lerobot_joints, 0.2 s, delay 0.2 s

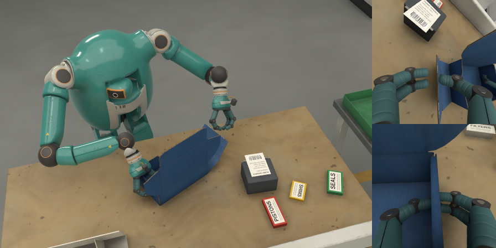R joints 59 46 -52 111 26 -80 153, 564 -135 875, 67 4 -74, 9 -100 3, 7, tips 0 -11 129, 12 13 130, -12 13 131. L joints 38 43 0 118 55 -91 134, 526 241 972, 56 -34 -76, 2 -91 42, 16, tips 0 17 129, 12 -17 130, -12 -17 130. Torso joints 466. Base. Camera 1487 -505 2180, -62 37 -69, 55 83 -5
{"right_j1.pos": 58.6, "right_j2.pos": 45.9, "right_j3.pos": -52.0, "right_j4.pos": 111.1, "right_j5.pos": 26.2, "right_j6.pos": -79.5, "right_j7.pos": 153.3, "right_grip.pos": 6, "right_thumb_x.pos": 0.0, "right_thumb_y.pos": -11.5, "right_thumb_z.pos": 129.2, "right_index_x.pos": 11.5, "right_index_y.pos": 13.3, "right_index_z.pos": 130.4, "right_middle_x.pos": -11.5, "right_middle_y.pos": 12.7, "right_middle_z.pos": 130.6, "left_j1.pos": 37.7, "left_j2.pos": 43.3, "left_j3.pos": 0.2, "left_j4.pos": 117.8, "left_j5.pos": 54.7, "left_j6.pos": -90.7, "left_j7.pos": 134.2, "left_grip.pos": 13, "left_thumb_x.pos": 0.0, "left_thumb_y.pos": 16.8, "left_thumb_z.pos": 128.7, "left_index_x.pos": 11.5, "left_index_y.pos": -16.6, "left_index_z.pos": 129.9, "left_middle_x.pos": -11.5, "left_middle_y.pos": -16.6, "left_middle_z.pos": 130.2, "t1.pos": 466.5, "forward.pos": 0.0, "left.pos": 0.0, "turn_left.pos": 0.0}

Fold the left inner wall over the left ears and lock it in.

{"right_j1.pos": 58.2, "right_j2.pos": 45.8, "right_j3.pos": -52.3, "right_j4.pos": 111.2, "right_j5.pos": 25.0, "right_j6.pos": -79.1, "right_j7.pos": 153.7, "right_grip.pos": 3, "right_thumb_x.pos": 0.0, "right_thumb_y.pos": -10.0, "right_thumb_z.pos": 128.5, "right_index_x.pos": 11.5, "right_index_y.pos": 12.1, "right_index_z.pos": 129.8, "right_middle_x.pos": -11.5, "right_middle_y.pos": 10.8, "right_middle_z.pos": 129.9, "left_j1.pos": 30.1, "left_j2.pos": 40.3, "left_j3.pos": 8.1, "left_j4.pos": 100.0, "left_j5.pos": 73.8, "left_j6.pos": -86.9, "left_j7.pos": 118.8, "left_grip.pos": 12, "left_thumb_x.pos": 0.0, "left_thumb_y.pos": 16.7, "left_thumb_z.pos": 129.5, "left_index_x.pos": 11.5, "left_index_y.pos": -16.4, "left_index_z.pos": 130.9, "left_middle_x.pos": -11.5, "left_middle_y.pos": -15.1, "left_middle_z.pos": 129.9, "t1.pos": 466.2, "forward.pos": -0.1, "left.pos": 0.0, "turn_left.pos": 0.0}
